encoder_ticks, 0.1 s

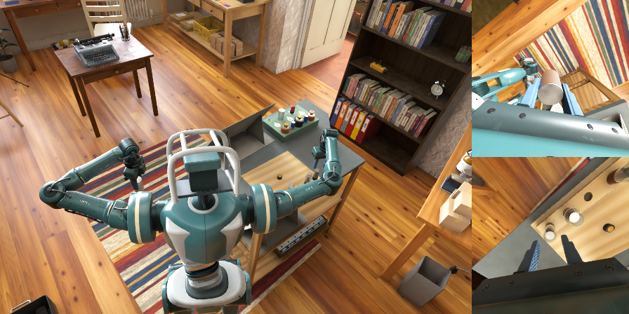R joints 80 73 -76 57 -94 92 -20, 444 -619 135, 0 1 -100, -7 100 1, 42. L joints 98 72 -81 131 -76 102 -43, 322 275 224, -1 1 -100, 97 -23 -1, 41. Torso joints 355. Base. Camera -602 17 1282, 70 -13 -70, -13 -99 5
2957,2874,1180,2697,976,3092,1821,42,3168,2873,1128,3541,1179,3205,1560,41,355,0,0,2048

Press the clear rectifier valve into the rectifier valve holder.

2950,2873,1179,2697,979,3084,1820,42,3168,2872,1129,3541,1179,3205,1560,36,355,0,0,2048
